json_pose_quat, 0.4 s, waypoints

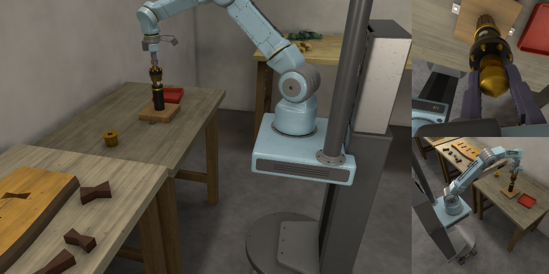R 656 -122 1032, 0 0 -100, 54 -84 0, 28. Base. Camera 68 1087 1419, 26 -83 -49, -96 -28 -3
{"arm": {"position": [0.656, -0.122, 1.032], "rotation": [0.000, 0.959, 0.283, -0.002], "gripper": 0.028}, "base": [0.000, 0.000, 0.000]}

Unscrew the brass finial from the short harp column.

{"arm": {"position": [0.651, -0.132, 1.034], "rotation": [-0.004, 0.762, 0.648, -0.002], "gripper": 0.000}}
